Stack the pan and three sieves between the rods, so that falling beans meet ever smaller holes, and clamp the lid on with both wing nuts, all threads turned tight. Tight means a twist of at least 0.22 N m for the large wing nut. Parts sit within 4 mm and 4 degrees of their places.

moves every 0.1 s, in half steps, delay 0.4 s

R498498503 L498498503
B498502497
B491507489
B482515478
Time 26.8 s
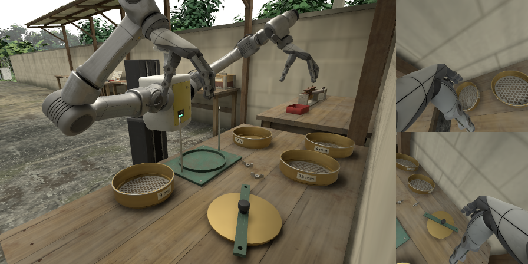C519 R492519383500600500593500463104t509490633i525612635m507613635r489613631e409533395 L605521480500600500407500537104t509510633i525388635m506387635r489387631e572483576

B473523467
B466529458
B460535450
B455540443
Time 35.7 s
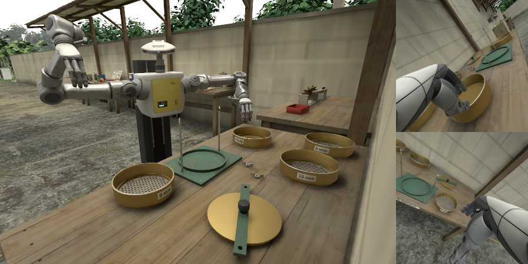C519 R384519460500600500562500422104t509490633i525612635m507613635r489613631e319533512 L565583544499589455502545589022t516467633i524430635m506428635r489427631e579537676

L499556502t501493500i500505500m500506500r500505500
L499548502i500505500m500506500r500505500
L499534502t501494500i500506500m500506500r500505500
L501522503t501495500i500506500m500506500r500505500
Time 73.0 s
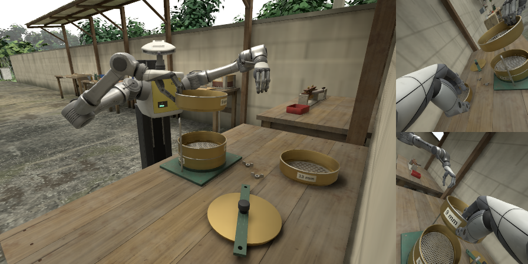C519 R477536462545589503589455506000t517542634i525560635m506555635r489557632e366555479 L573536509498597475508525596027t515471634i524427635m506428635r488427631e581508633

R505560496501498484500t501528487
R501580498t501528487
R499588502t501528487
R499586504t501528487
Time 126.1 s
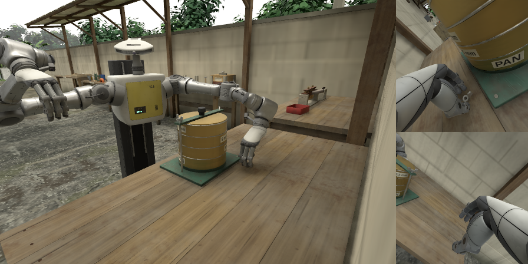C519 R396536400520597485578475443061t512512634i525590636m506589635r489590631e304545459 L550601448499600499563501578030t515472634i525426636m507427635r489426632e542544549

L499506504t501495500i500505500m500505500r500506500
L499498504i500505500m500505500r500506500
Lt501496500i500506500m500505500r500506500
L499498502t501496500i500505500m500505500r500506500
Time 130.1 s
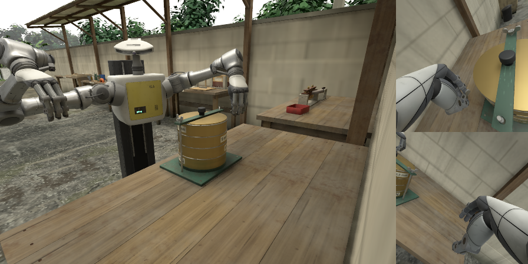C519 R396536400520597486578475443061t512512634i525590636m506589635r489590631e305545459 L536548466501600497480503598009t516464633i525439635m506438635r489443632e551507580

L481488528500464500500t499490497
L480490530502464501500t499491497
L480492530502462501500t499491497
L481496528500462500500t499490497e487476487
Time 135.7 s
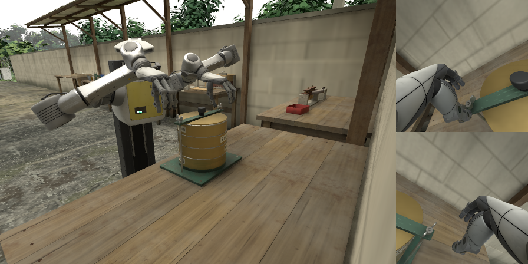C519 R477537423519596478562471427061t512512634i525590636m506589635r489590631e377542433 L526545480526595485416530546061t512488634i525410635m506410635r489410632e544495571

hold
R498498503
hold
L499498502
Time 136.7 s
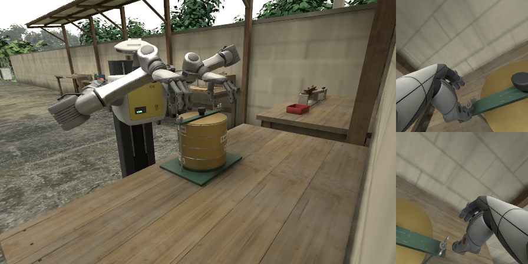C519 R484539425519595477560470426061t512512634i525590636m506589635r489590631e385542434 L526545479526595485416530546061t512488634i525410635m506410635r489410632e544496571

hold
R499502502
R499510502
R499518502
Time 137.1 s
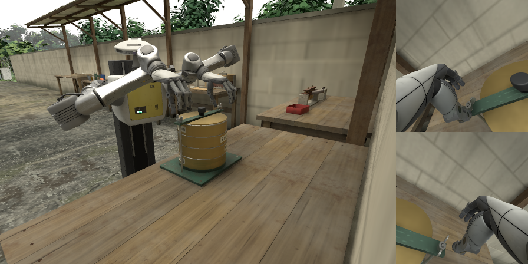C519 R484539425519595477560470426061t512512634i525590636m506589635r489590631e385542434 L526545479526595485416530546061t512488634i525410635m506410635r489410632e544496571

R499522502
R499520504 L502498504
R497512512 L511498509
R497504522 L519498511
R502500530 L526498508
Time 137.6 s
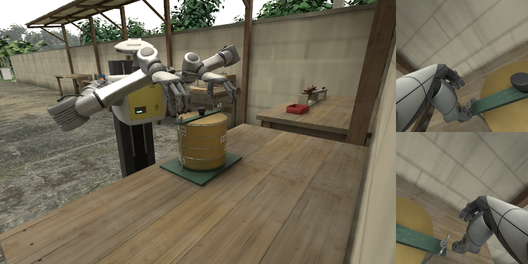C519 R484542425519595477560470426061t512512634i525590636m506589635r489590631e384545434 L526545479526595485416530546061t512488634i525410635m506410635r489410632e544496571

R510500531 L529498503
R523498527 L530498491
R531498518e533492505 L528500480500502500500
R534498506 L518500473t501496500
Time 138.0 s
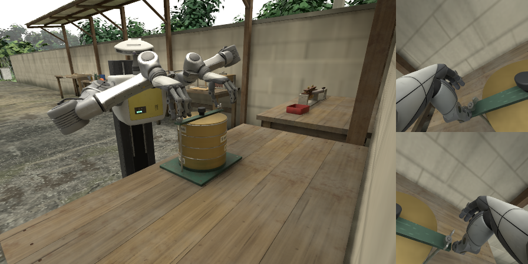C519 R484544428519595477560470426061t512512634i525590636m506589635r489590631e385546434 L529544480526595485416530546061t512488634i525410635m506410635r489410632e545496574

R533500493 L502498468500504500500
R526498479 L487498465498506499500t501494500e488500471
R516498470t501504499 L477498470498508499500
R502498465t501506499 L465498481498510499500t501495500
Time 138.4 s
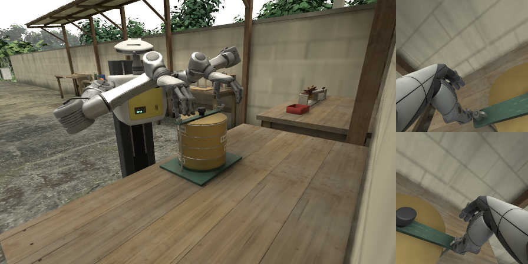C519 R488544432519595477560470426063t512510634i525590636m506589635r489590631e390545435 L535545477525596485416529547065t512491634i525410635m506410635r489410632e546498574

R486500467 L458500494500510500500
R475500473t501506500 L459500507500512500500
R465498484 L463500519500514500500t499504501
R461496498 L476498529498516499500t499506501
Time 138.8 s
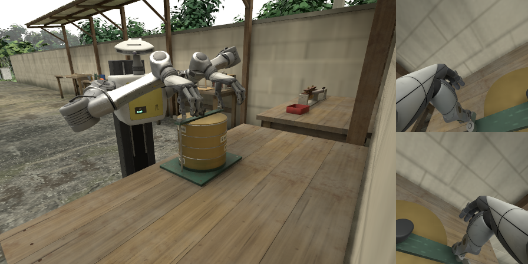C519 R494544427518596477561471426065t512509634i525590636m506589635r489590631e392545435 L532544471525596484419530551059t513485634i525410635m506410635r489410632e544497569

R462498513t500498501 L489498534498518499500t499507501
R471500526t499495501 L504500534500520500500t499507500
R482500534t499493501 L515500527502520501500t499507500
R497500537t499492500 L525498517500522500500t499506499
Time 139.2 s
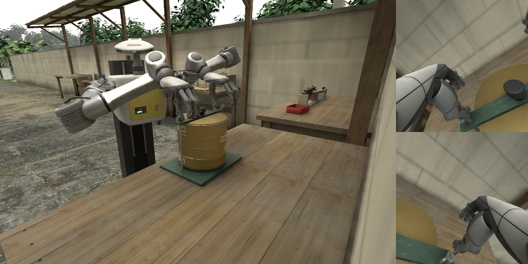C519 R489544422519595477560470426056t513517633i525590636m506589635r489590631e386545434 L525545473523596482424530558055t513482634i525410635m506410635r489410632e545497572

R513500535t499492500e521494502 L530498506499522502500e515512546
R526498529t499493500 L532498492499524502500
R533498520 L526498479500524500500t500499500
R534498503 L516498470500526500500t500497500
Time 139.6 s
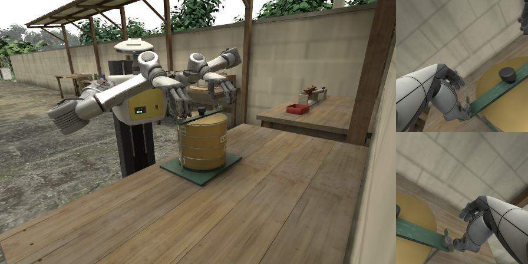C519 R483545427519595477560470426057t513517634i525590636m506589635r489590631e384546434 L526545478521595479434530569063t512489634i525410635m506410635r489410632e549500583

R531500490 L503498463498526499500t501495500
R524498478t501503500 L488498463497526501500t501494500
R514498468t501505500 L475498469497526501500t501492500
R499498466t501507500 L461498479497526501500t501492501
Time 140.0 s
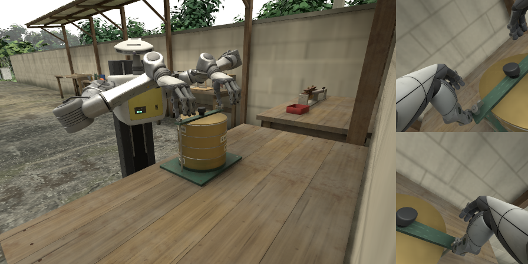C519 R489545432519595477561470426066t511507634i525590636m506589635r489590631e391545435 L531545475516596476447529579067t511494634i525410635m506410635r489410632e551502588

R483500467t501509500 L453498490498526499500t501493501
R468498472 L452496504500526500500e499496504
R462498484t501506499 L457498514500524500500e502496516
R460498499 L468498527499524502500e504500529
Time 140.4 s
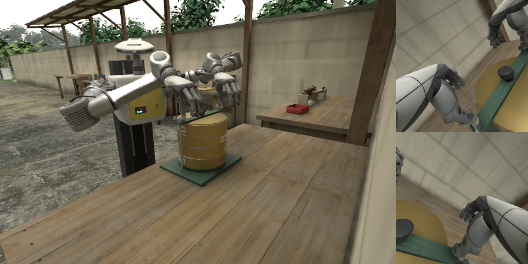C519 R494545427518596477561471426068t511506634i525590636m506589635r489590631e392545435 L528545468511595472463530588064t512490634i525410635m506410635r489410632e551504586

R462500513t500499500 L484500535499522502500t499503500
R473500525t499495501 L499498538500522500500t499505499
R485500533t499493501 L510498531500522500500t499507499
R499500538t499491501 L523498523499520502500t499508499
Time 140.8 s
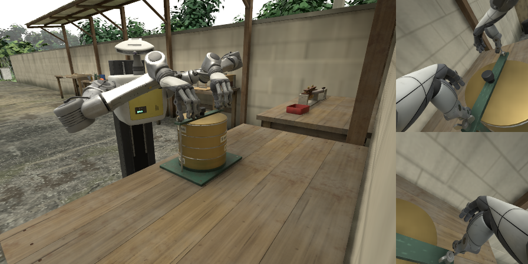C519 R489545423519595477560470426056t513517633i525590636m506589635r489590631e386545434 L519545469506595471481530594055t513482634i525410635m506410635r489410632e552503590

R513500535t499491500 L531500511500518500500t499508500
R527498528t499493500 L533500498500518500500
R533498515 L527498485500518500500
R535498502 L518498473500516500500
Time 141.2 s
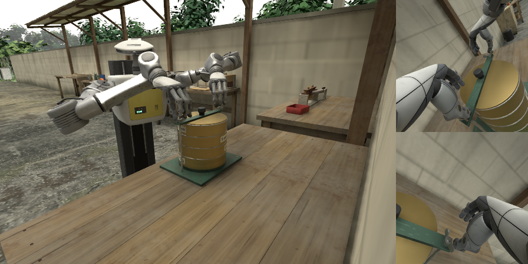C519 R484545428519595477560470426056t513517634i525590636m506589635r489590631e384546434 L519545476501595470497530595058t513484634i525410635m506410635r489410632e553503599

R532498488t500502500 L505498467500512500500
R522498474t501504500e509490501 L492498468500510500500t500498501
R511498469t501506500e498492499 L480498472498510499500t501496501
R495498465t501507500 L468498479498508499500t501494501
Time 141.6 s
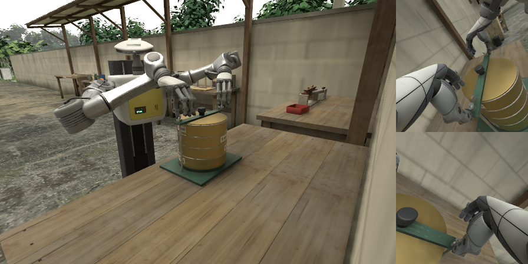C519 R489545432519595477561470426066t511507634i525590636m506589635r489590631e391546435 L525545475497595470510530595065t512492634i525410635m506410635r489410632e552502599

R482500469t501508500 L462500489500506500500t501492500
R469498474t501508500 L459498504500504500500t501492500e497492491
R461498486 L459498518500502500500
R457498503 L468496529t501496500
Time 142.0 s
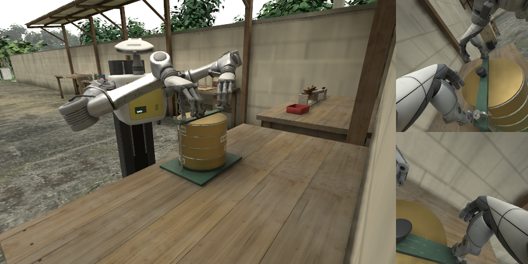C519 R494545427518596477561471426066t511507634i525590636m506589635r489590631e392544435 L523545468495595470517530594068t511494634i525410635m506410635r489410632e551501592

R463500516t500498500 L483500537
R475500527t499495500 L502500537t500502500
R488500533t499493500 L515502532t499505500
R499500533t499492501 L523500523t499506500
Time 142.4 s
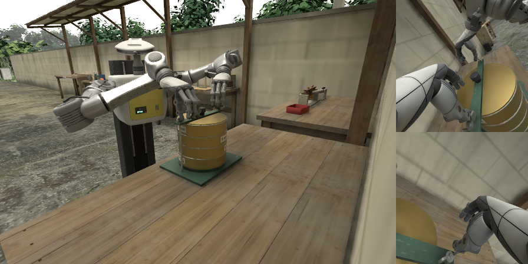C519 R488545423519595477560470426056t513518634i525590636m506589635r489590631e385545434 L516545470494595471520530593058t513484634i525410635m506410635r489410632e551500593

R509498530t499492501 L524500514t499508500
R513498521t499493500 L521500504t499508500
R513498513 L514498500
L507498500t499505500
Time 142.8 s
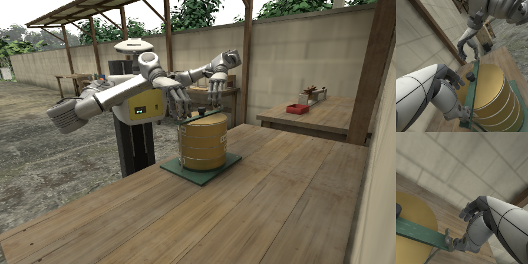C519 R484545428519595477560470426057t513517634i525590636m506589635r489590631e384546434 L517545476494595471520530593055t513482634i525410635m506410635r489410632e552500600

hold
Rt500501500
Rt500502500
R503498502t500503500 L501498498
